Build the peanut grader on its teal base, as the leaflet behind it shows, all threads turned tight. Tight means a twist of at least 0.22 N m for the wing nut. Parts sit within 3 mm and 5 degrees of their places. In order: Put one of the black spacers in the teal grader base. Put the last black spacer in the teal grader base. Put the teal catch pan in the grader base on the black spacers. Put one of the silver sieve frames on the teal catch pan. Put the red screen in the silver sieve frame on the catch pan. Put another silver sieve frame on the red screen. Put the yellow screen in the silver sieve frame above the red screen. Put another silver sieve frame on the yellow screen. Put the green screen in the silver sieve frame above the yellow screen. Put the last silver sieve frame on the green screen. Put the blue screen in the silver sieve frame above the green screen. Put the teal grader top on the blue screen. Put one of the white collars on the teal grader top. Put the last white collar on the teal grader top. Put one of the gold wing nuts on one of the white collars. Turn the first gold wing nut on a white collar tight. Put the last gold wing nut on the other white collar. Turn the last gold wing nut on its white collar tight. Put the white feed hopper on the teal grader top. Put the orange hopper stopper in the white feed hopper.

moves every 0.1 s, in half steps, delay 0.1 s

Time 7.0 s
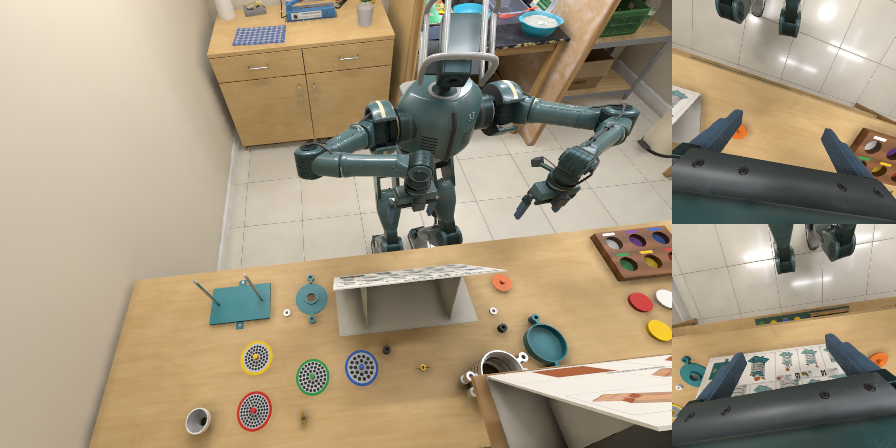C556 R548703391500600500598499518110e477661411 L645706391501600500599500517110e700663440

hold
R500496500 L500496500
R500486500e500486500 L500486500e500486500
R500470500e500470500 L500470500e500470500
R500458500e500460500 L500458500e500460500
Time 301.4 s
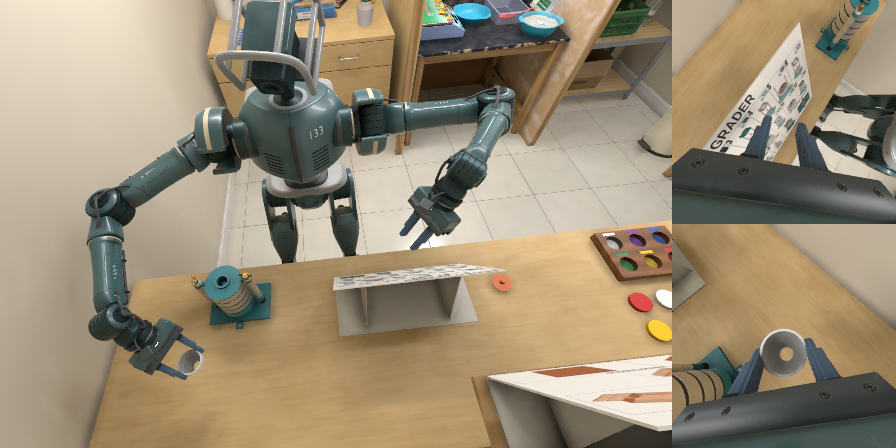C556 R403706292553582480466499406055e351656373 L537669348455586478455500589034e598634425

R502436591502426500500
R500434594502426498500
R499434598504428497500
R496440595502436500500
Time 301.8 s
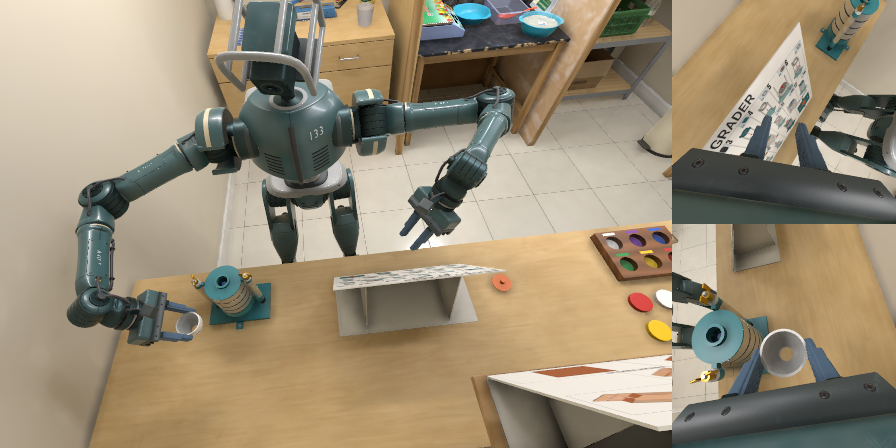C556 R403692313556582511520499402055e348652377 L537669348455586478455500589034e598634425

R497448588502446500500
R497460576502460500500
R498476562502472500500
R498492541502484500500
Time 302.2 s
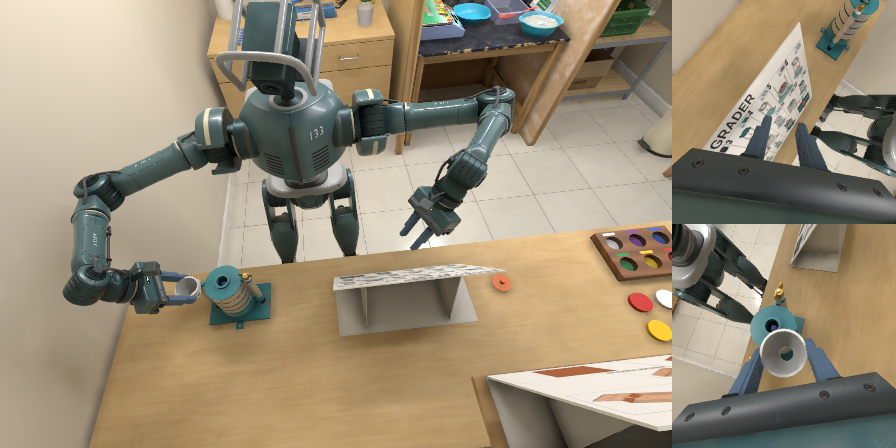C556 R402682331548582530553500416055e345650380 L537669349455586478455500589034e598634425

R500504522502492500500
R500508508
hold
hold
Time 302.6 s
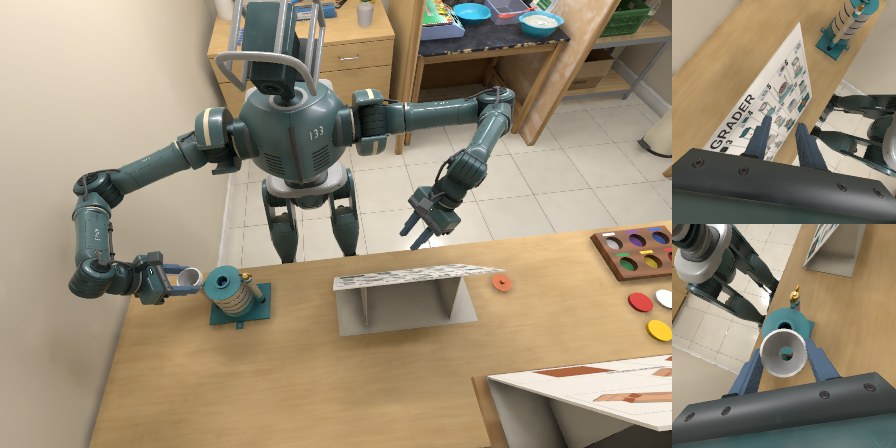C556 R402683335547582534558500419055e343650382 L537669348455586478455500589034e598634425

hold
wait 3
R526504517
R550514535
R554534538e493502507
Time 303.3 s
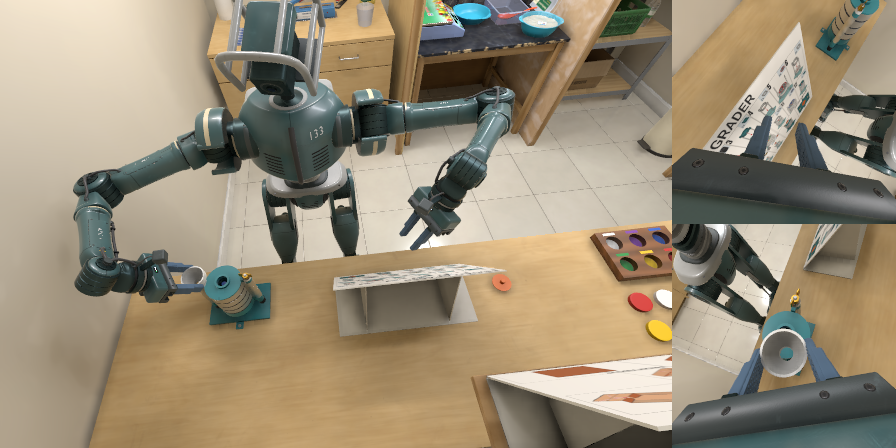C556 R405684338546582534558500419055e343650383 L537669348455586478455500589034e598634425

R545550532
R526540517
R509524504
R502516502
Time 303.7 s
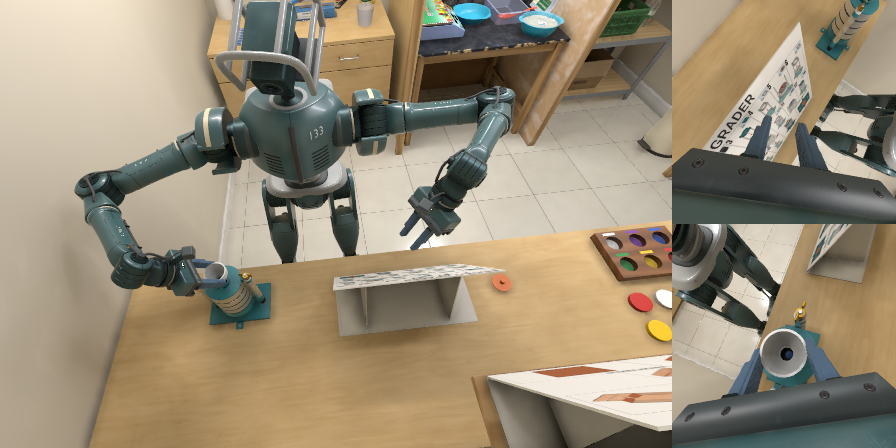C556 R413692343547582534558501418055e343652384 L537669348455586478455500589034e598634425

R500514500
R498510500
hold
hold
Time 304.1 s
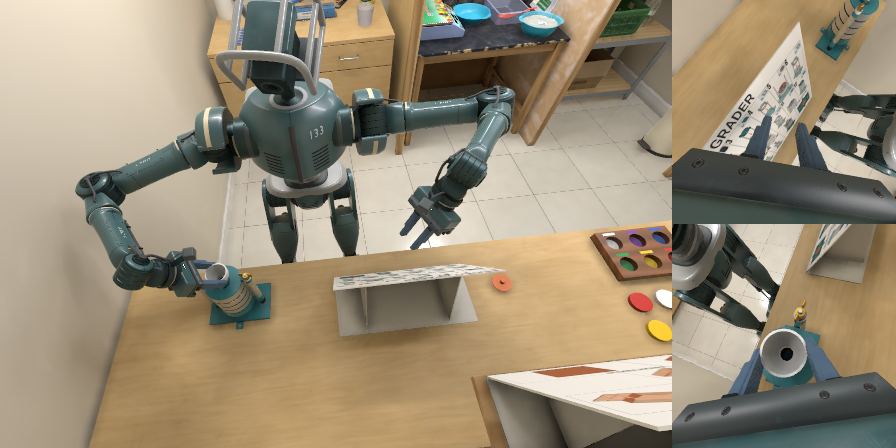C556 R413693343548581534558500419055e343652384 L537669349455586478455500589034e598634425

R498504500
R498498500
R498496500
R498496498
R498498498
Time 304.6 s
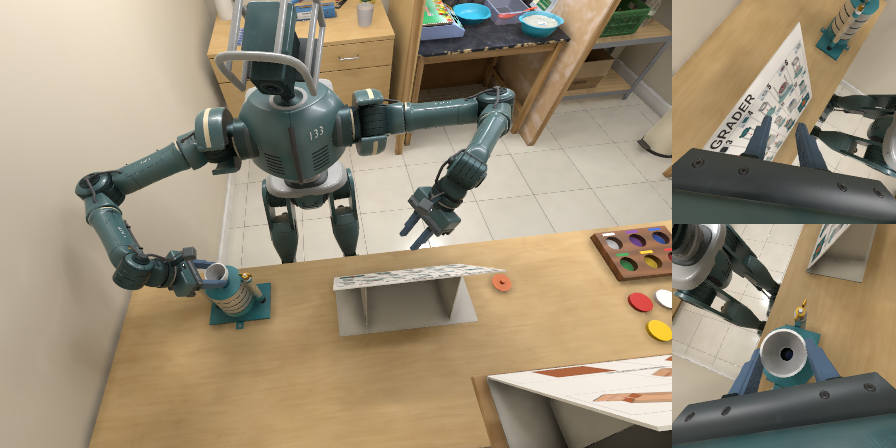C556 R413693344547582534558501419055e343652384 L537669348455586478455500589034e598634425

R498502498
R500508500
R500512500
hold
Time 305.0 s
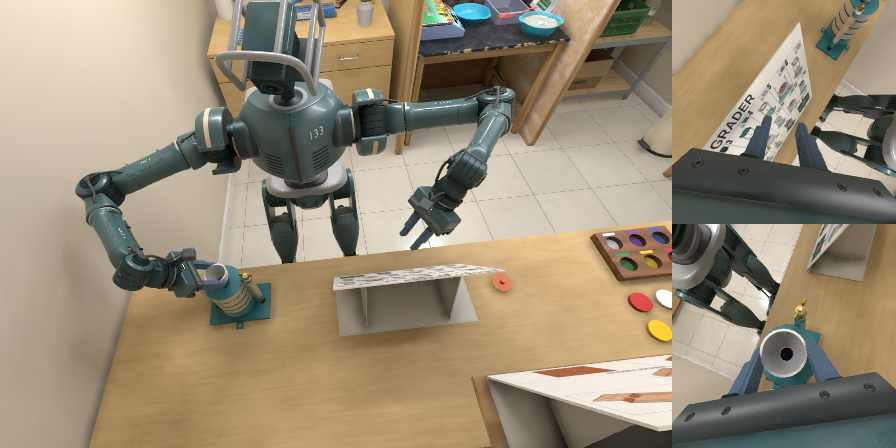C556 R413694343547582534558501419055e343652384 L537669348455586478455500589034e598634425

hold
hold
R500504500
R500510500
R500510500
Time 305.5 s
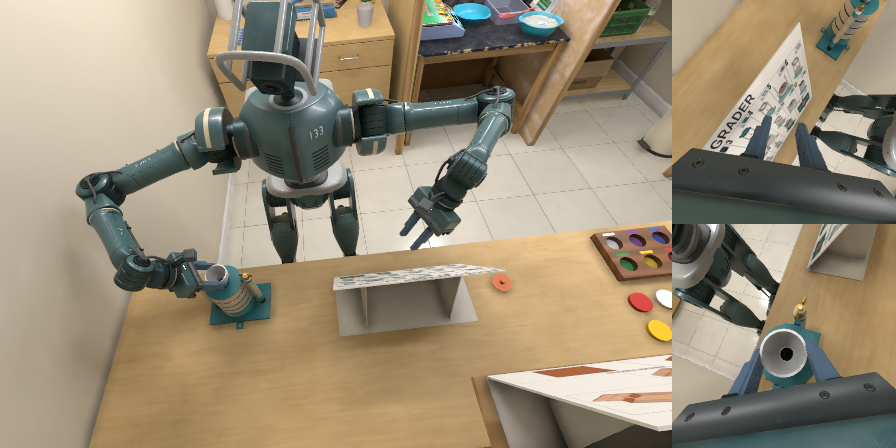C556 R413694343547582534558501419055e343653384 L537669349455586478455500589034e598634425

R500506500
hold
hold
R500500500
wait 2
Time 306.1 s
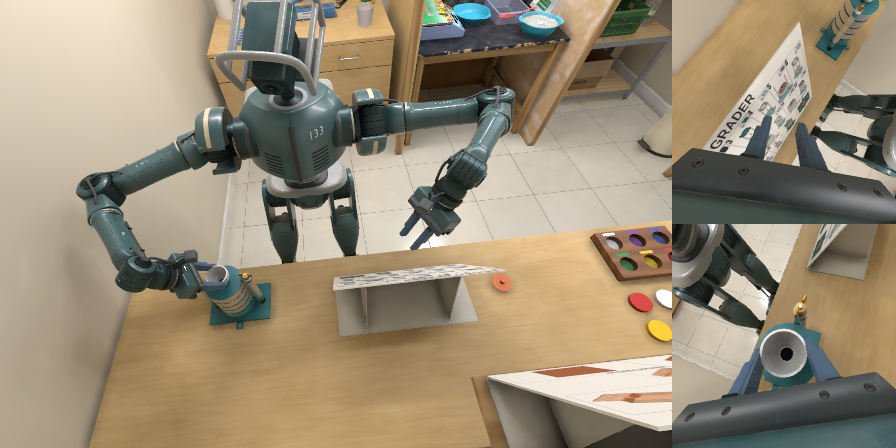C556 R413696343547582534558500418055e343653384 L537669349455586478455500589034e598634425

hold
R500500500500500500515
R500502500
hold
R500502500
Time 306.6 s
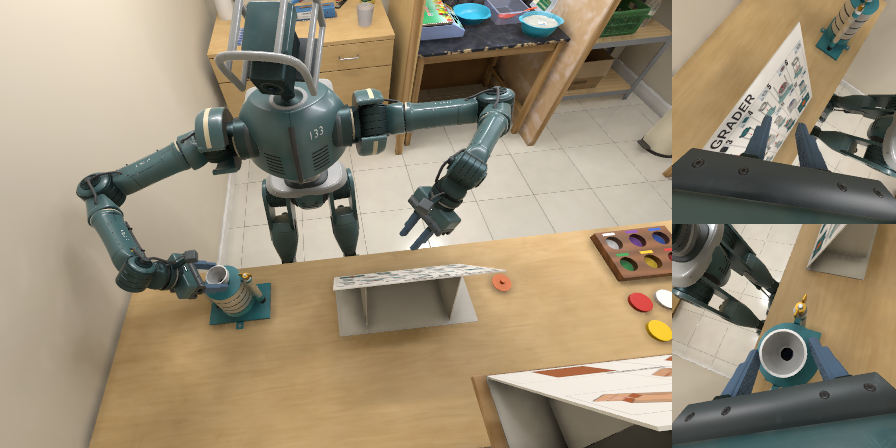C556 R413696343547582534558500419070e343653384 L537669349455586478455500589034e598634425

hold
hold
R498494498 L503496504
R491480494 L513490512500498500500
R478462484 L532490526498494502500
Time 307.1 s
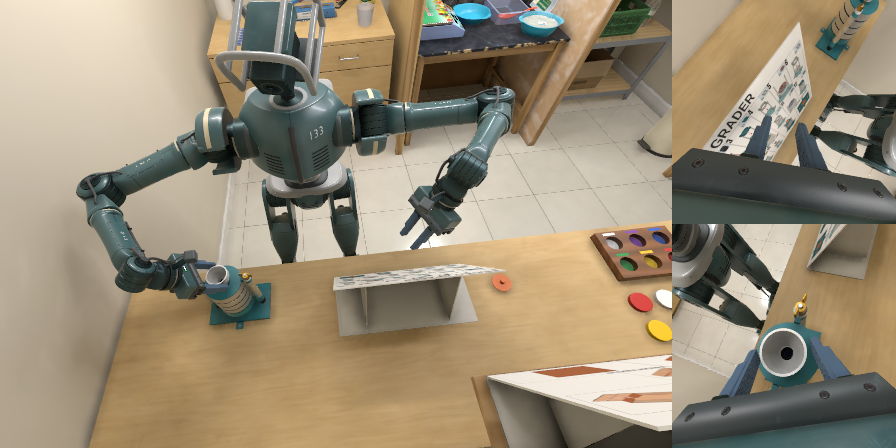C556 R412695343547582534558501419070e343653384 L538669349455586478455500589034e598634425

R464438474 L559500543498490502500
R455418466500502500500 L584516553498488502500
R452408461500510500500 L598532552499484504500
R453410456498526502500 L604542543497482507500
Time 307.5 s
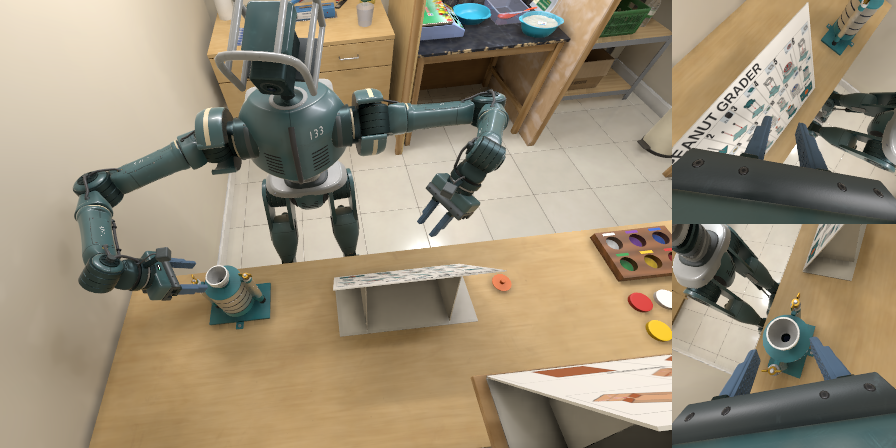C556 R404680337547582533557500418070e343650383 L552670359455585472448500585034e600646438

R458420453497550505500 L608550530497480505500e485580570
R463432448497566507500 L610556521497478505500
R471446447499568506500 L608560509497476505500
R483468446499564506500 L606564498497476505500
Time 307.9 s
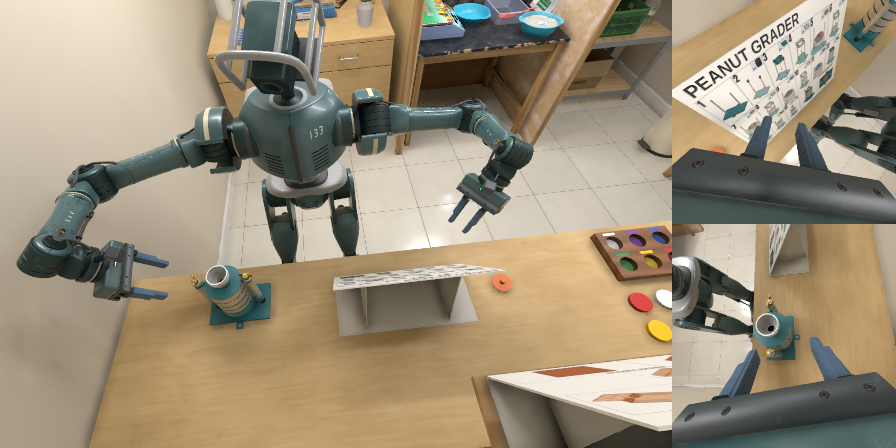C556 R395663326553584511520500402070e342645384 L576681365456582463435500576034e598663453

R500494447499556504500 L602566488494476503500e491518518
R514518455499550504500e499496504 L600570480494476503500e496514503
R522536467499546504500 L599574473494476503500e502500491
R524540477499538504500 L593578465494476503500e511474482
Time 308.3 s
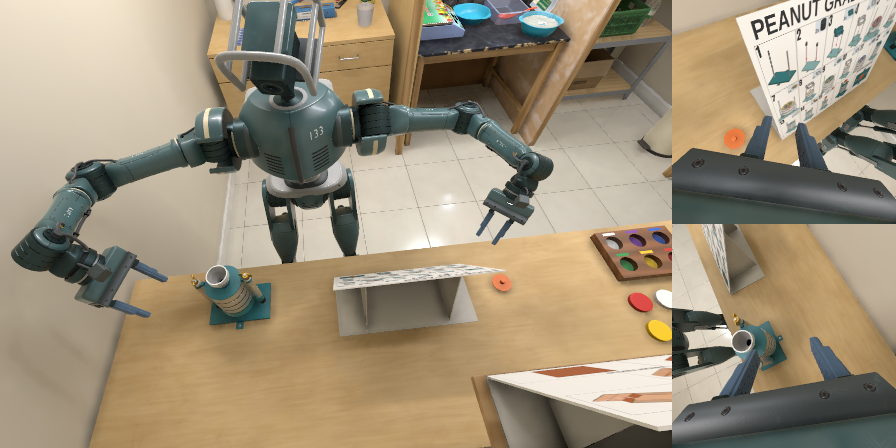C556 R396664315550586489479500402070e342644385 L599696362461579452422499563034e596667458

R518532488500524502500 L582582461494478503500e517450470
R511520494500512500500 L573590459494478503500e519438453
R504510497500506500500 L562598461494480501500e520440435
R502502500 L543598469494484499500
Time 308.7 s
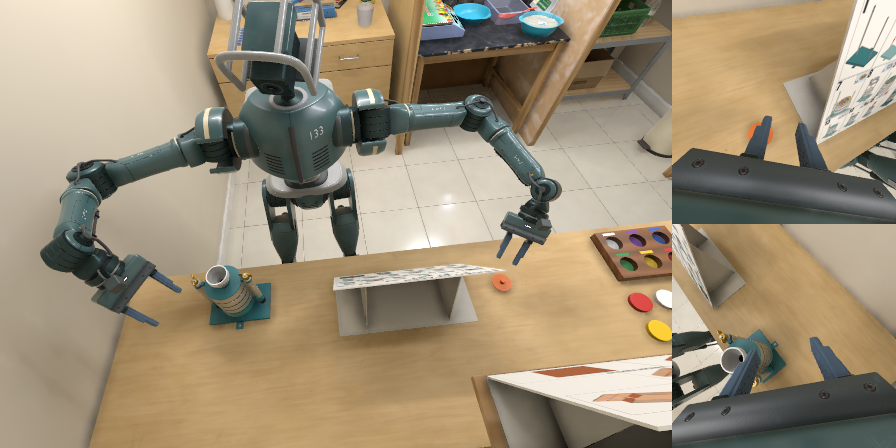C556 R399669313547586481463500407070e341644386 L616715354467576444413499549034e599658451

R500500502 L523592481496486499500
L509576492498490500500
Re498500500 L502554498e499504465
L500530498
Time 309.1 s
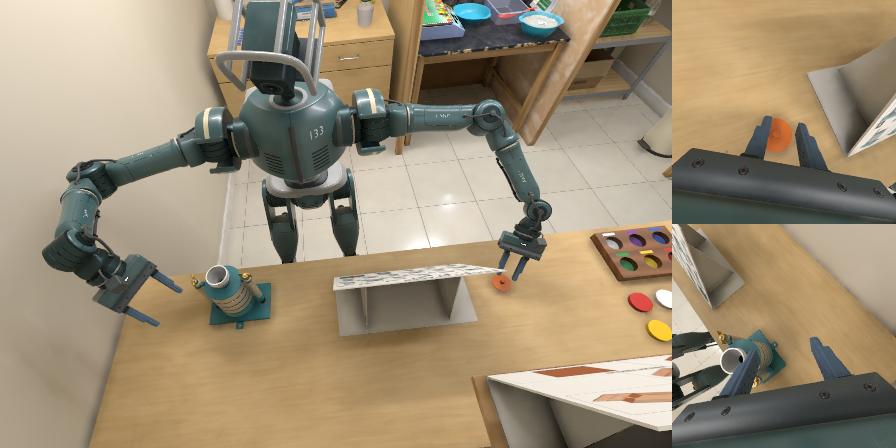C556 R400669313547586481462500407070e341644386 L621734351471574440409499542034e601652437

L500514498
hold
hold
hold
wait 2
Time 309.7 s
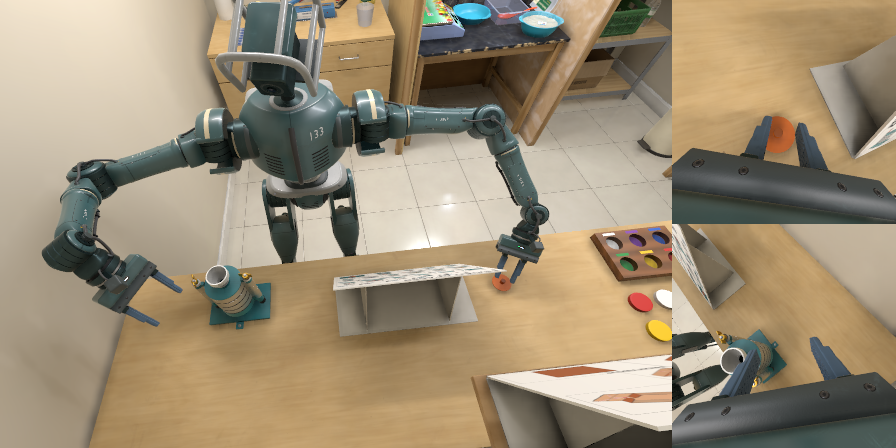C556 R400669313547586481463500407070e341644386 L621737351472574439409499542034e601653434

hold
L504512501
L507524503498500498500
L505528503
L502524502
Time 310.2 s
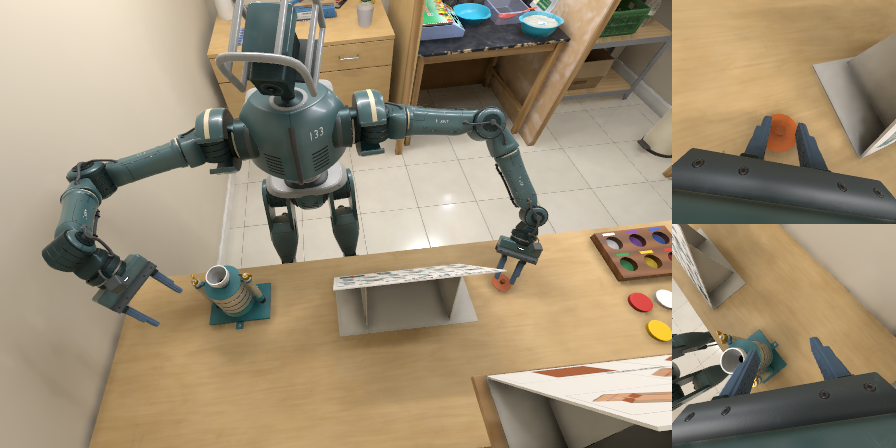C556 R400669313547586481463500407070e341644386 L622740351472574439409500542034e600653432

hold
L500504500
L500500500
L500500500500498500466
hold
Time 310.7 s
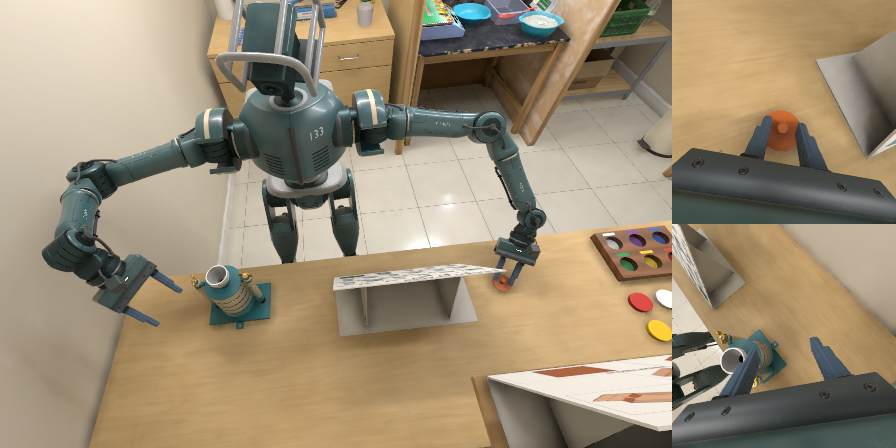C556 R400669313547586481463500407070e341644386 L622742351472574439409500542034e600654430

hold
hold
hold
hold
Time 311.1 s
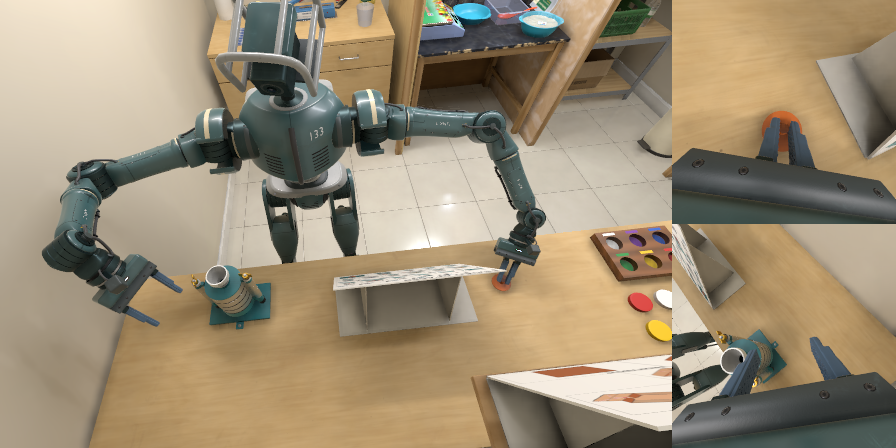C556 R400669313547586481463500407070e341644386 L622742351473574439409500541013e600654430

hold
hold
L500476500500502502500e500500518
L500452500500504502500e499498537
L500430502502504500500
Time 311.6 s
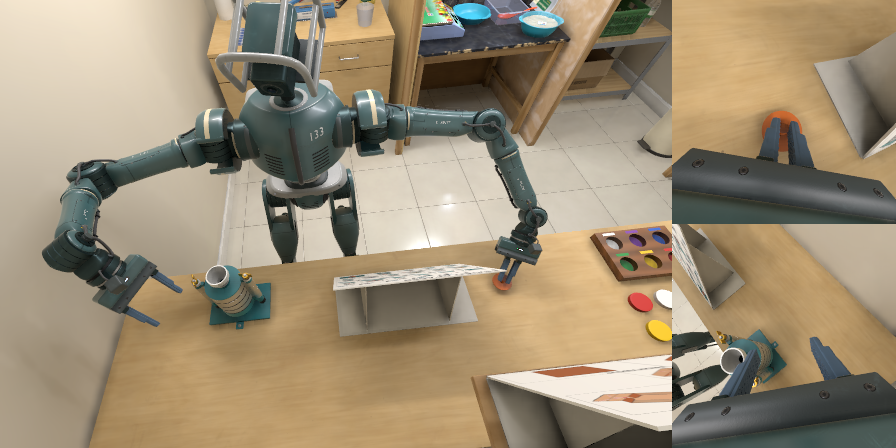C556 R400670313547586481463500407070e341645386 L622739351472574439409500542013e600654432

L498412502500506500500
L498394500500508500500
L498386502500510500500
L498386502500512500500
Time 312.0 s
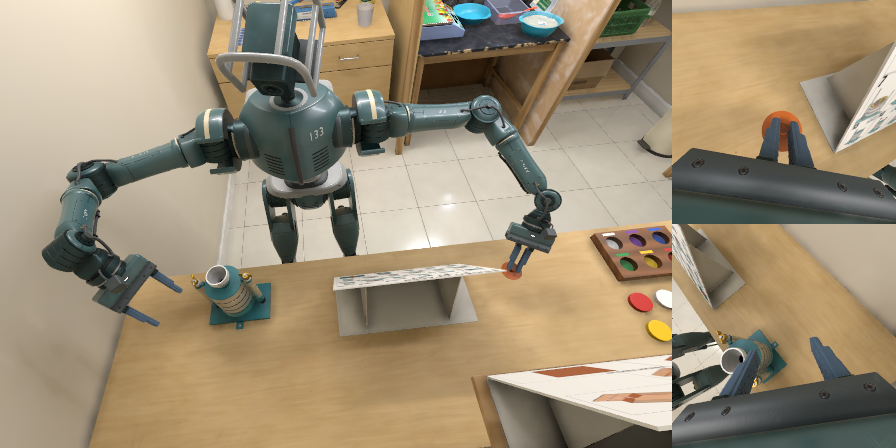C556 R400669313547586481463500407070e341645386 L621718351469574440411500546013e600653443

L496386501500512500500
L478392504500514500500
L458402512500514500500
L430420518500514502500
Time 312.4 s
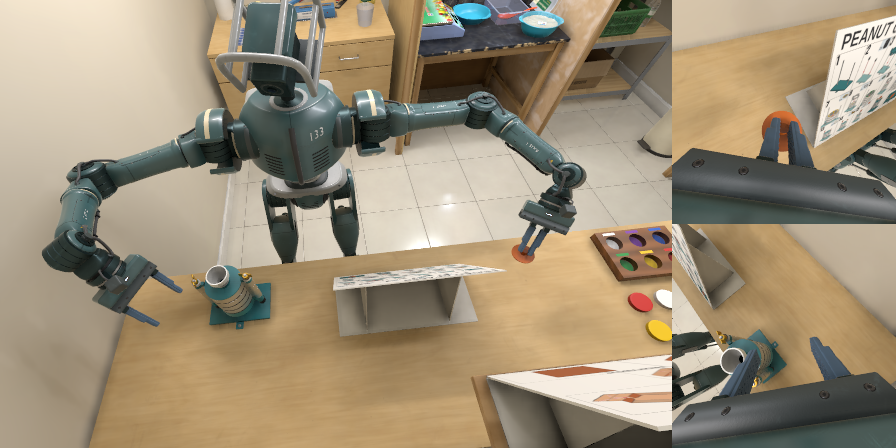C556 R400669313547586481463500407070e341645386 L618693353464574443416501555013e600653447

L406436520500516502500
L392452521500516500500
L386462520500516500500
L383472519500516502500
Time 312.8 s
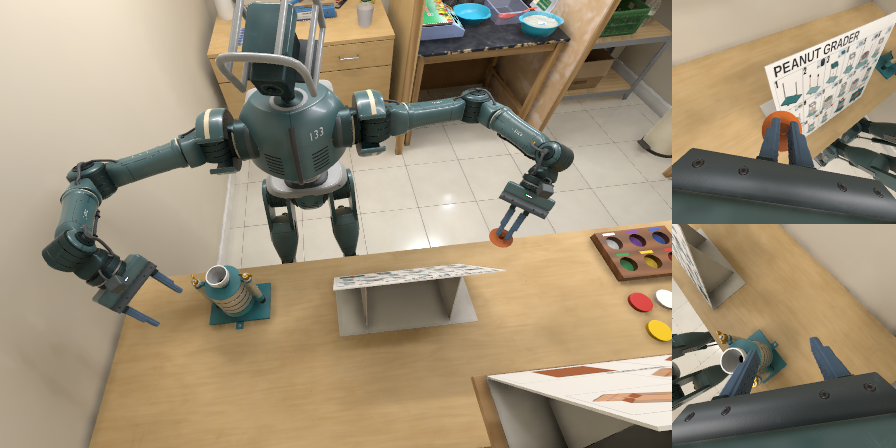C556 R400669313547586481463500407070e341645386 L597680357458574448423501564013e598654455

L381480515500518502500
L380484513500518502500
L378486512500518502500e501504494
L380490509500518502500e505502483
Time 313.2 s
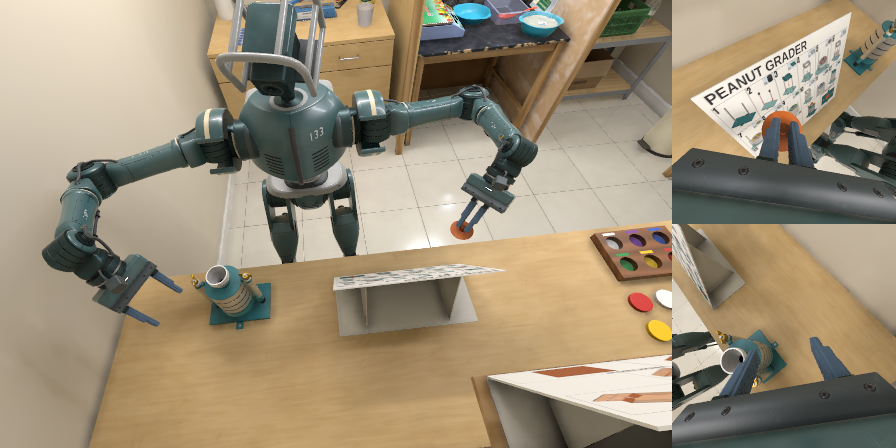C556 R400669313547586481463500407070e341645386 L571675361452575454431501573013e597655458

L377492506500520502500
L378496503500518502500
L378496503500518502500
L378498502500518500500
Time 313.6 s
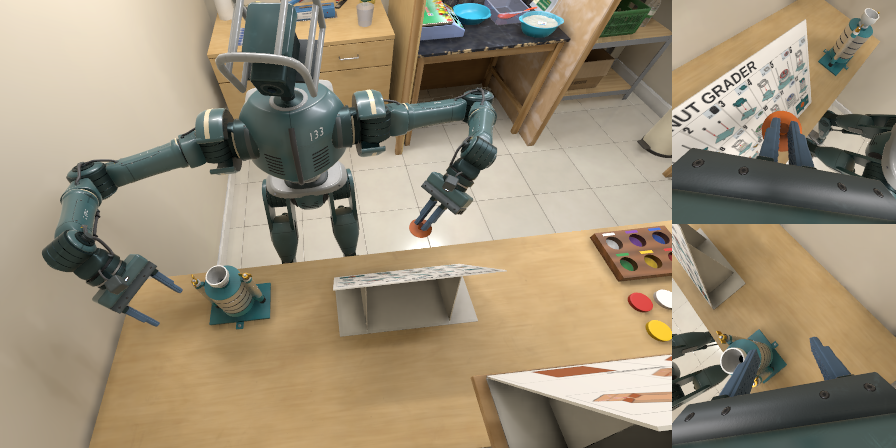C556 R400669313547586481463500407070e341645386 L544674362446574461442500582013e599653452

L381500497500518500500
L379502495498518502500
L378504493498518502500e494464397
L380504491500516500500
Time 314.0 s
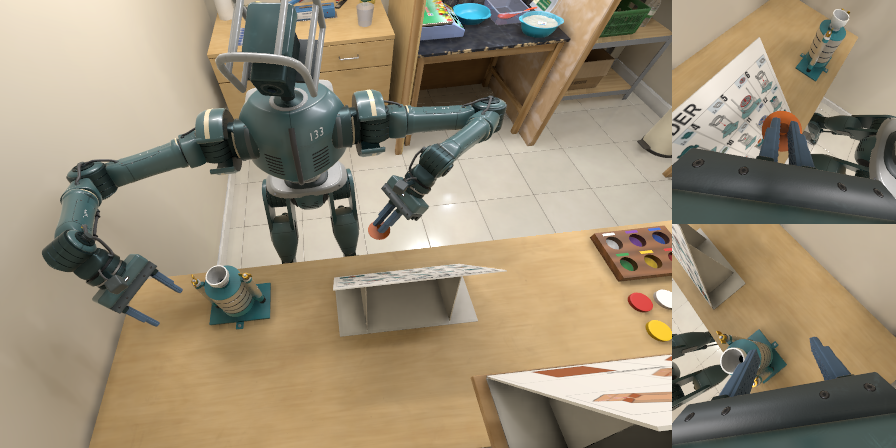C556 R400669313547586481462500407070e341645386 L517674362441574469454500589013e601648435

L380504489500516500500
L379506487500516502500
L380506483498516502500
L382506480498514500500e425466378
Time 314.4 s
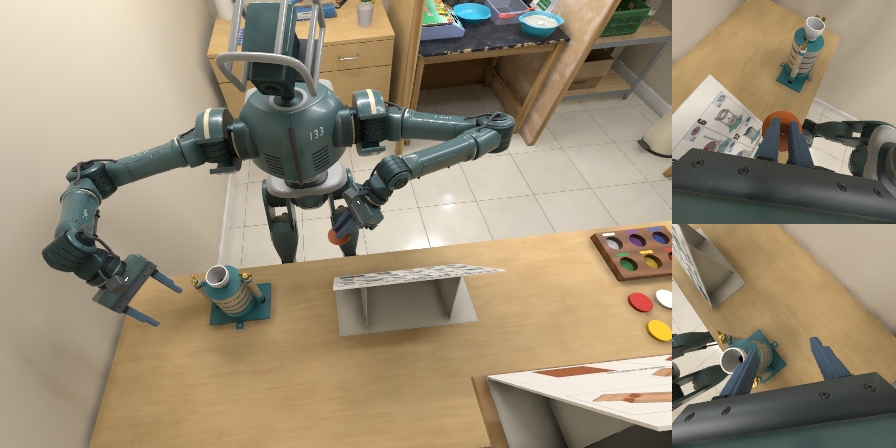C556 R400669313546586481462500407070e341644386 L490675360437574477466500594013e594640408

L384508478500514500500e415468388
L381510474500514500500e404478395
L382510472498514500500e401484409
L382510470498512500500
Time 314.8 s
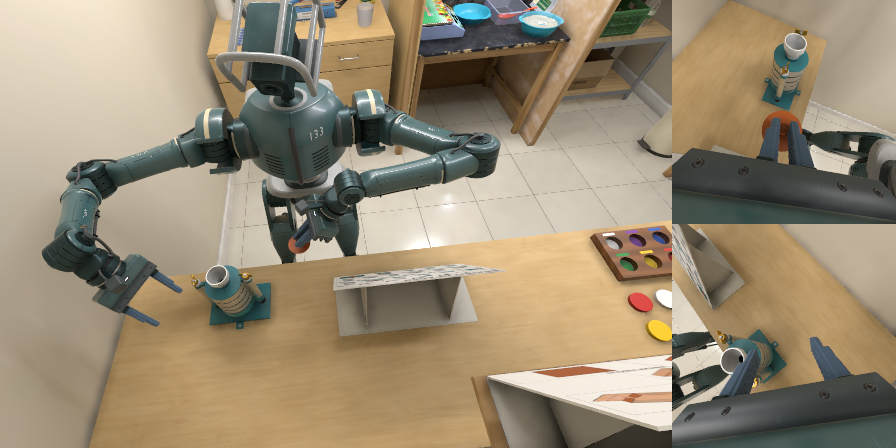C556 R400670313546586481462500407070e341644386 L464677355435575485477500597013e576633382

L386510467498510502500
L387512465498510502500
L391512462500510500500
L405510464500508500500
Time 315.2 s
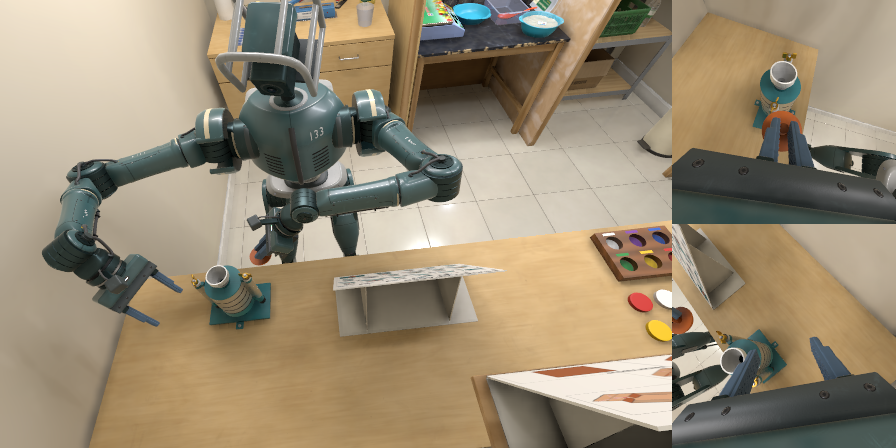C556 R400669313546586481462500407070e341644386 L439679349434574491486500599013e552634367

L424510468498506500500
L450506475498504500500
L470504483
L486502491
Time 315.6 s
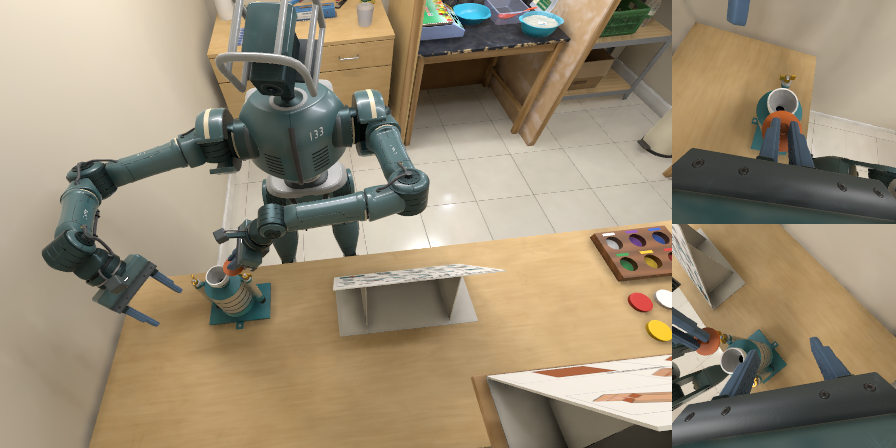C556 R399669313547586481463500407070e341644386 L424681344434575494490500600013e535637361

L497500494
hold
hold
hold
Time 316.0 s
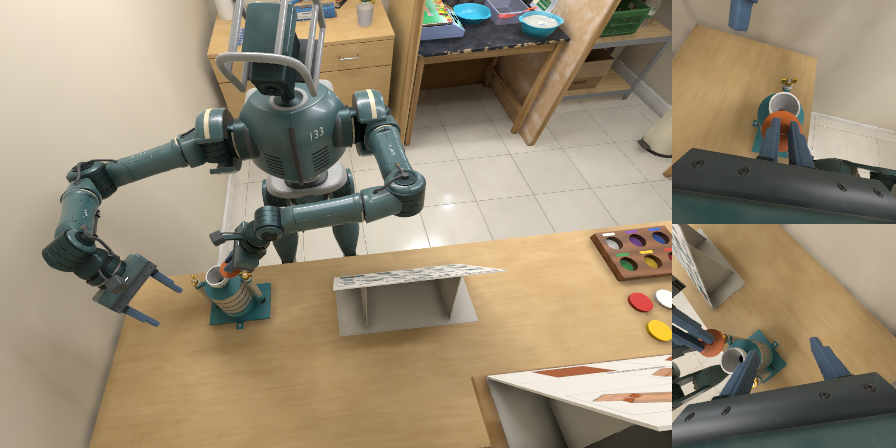C556 R400669313547586481463500407070e341644386 L423681343434574493490500600013e533638361

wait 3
L473506497
L448512496
L440516495e442502497
L450514495
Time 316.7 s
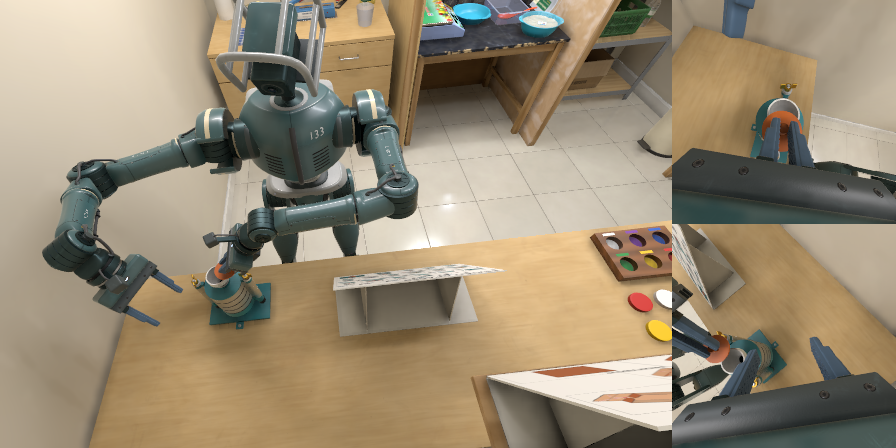C556 R400669313547586481463500407070e341644386 L417683342434575494490500600013e527639360

L471514498
L492514500
L500514500
L500514500
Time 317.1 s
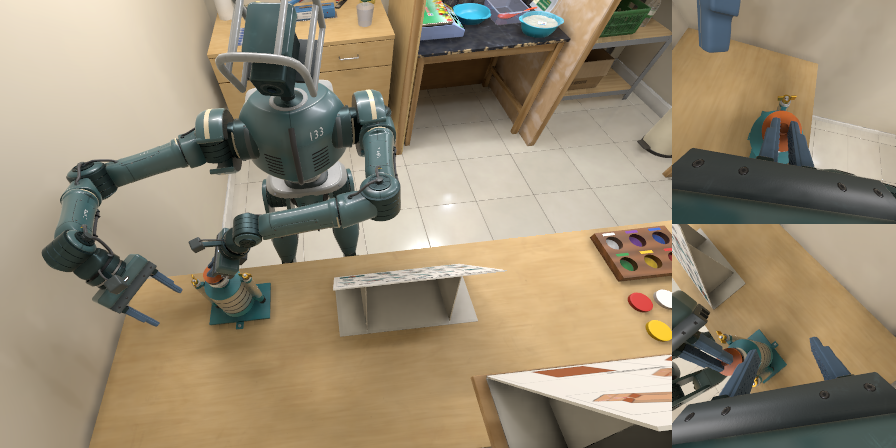C556 R399669313547586481463500407070e341645386 L410686341434575493490500600013e520640360

hold
hold
L502512500
L502518500
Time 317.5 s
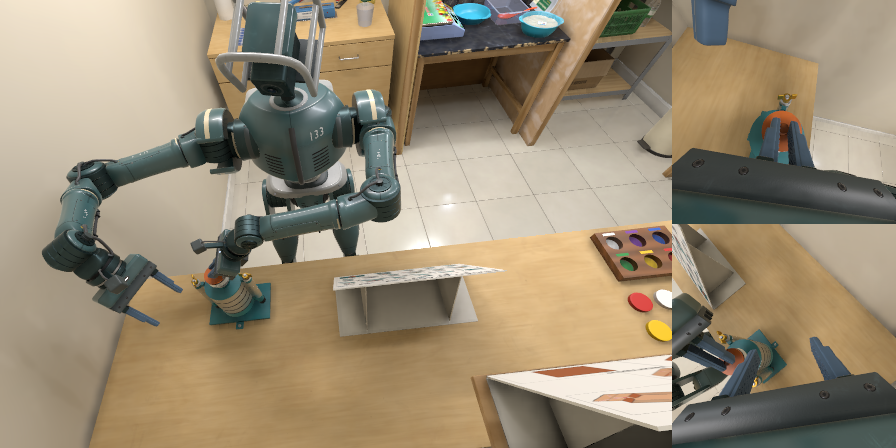C556 R400669313547586481463500407070e341645386 L410687341433574493490500600013e520640360

L500524500
L500528500
L500530500
L500530500
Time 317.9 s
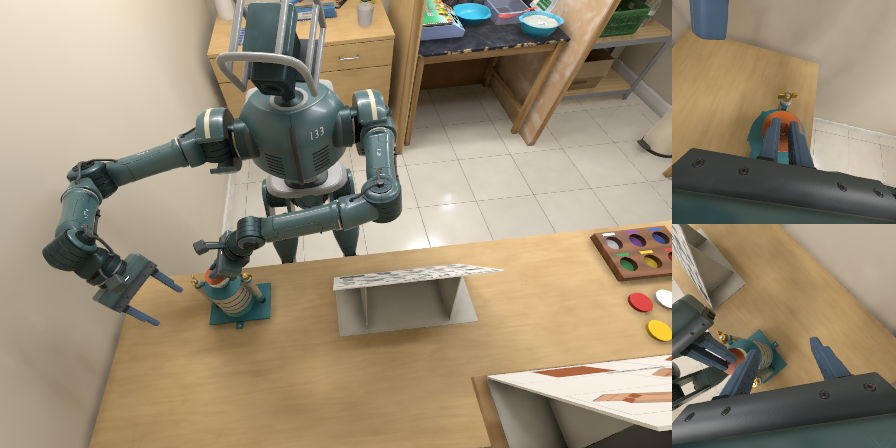C556 R400669313547586481463500407070e341645386 L410688341432573493490500599013e521642359

L500530500501500496500
hold
hold
L500536500
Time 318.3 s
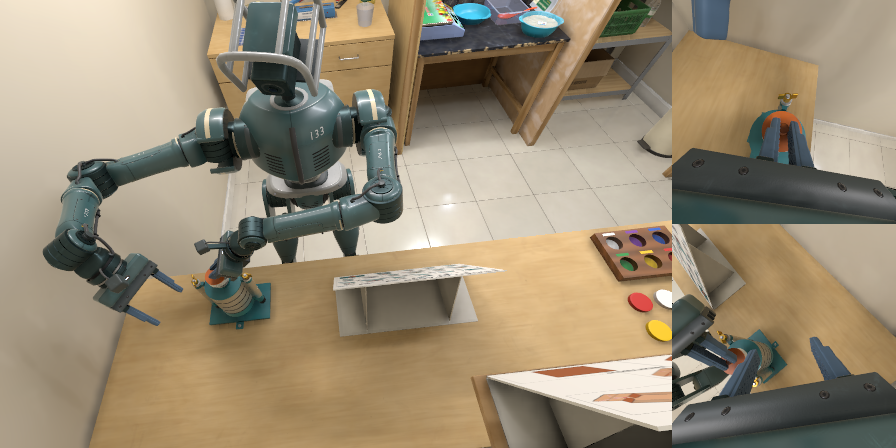C556 R400669314546586481463500407070e341645386 L410688341431572492490501599013e521642359

L500542500
L500544500
L500544500
L500546500
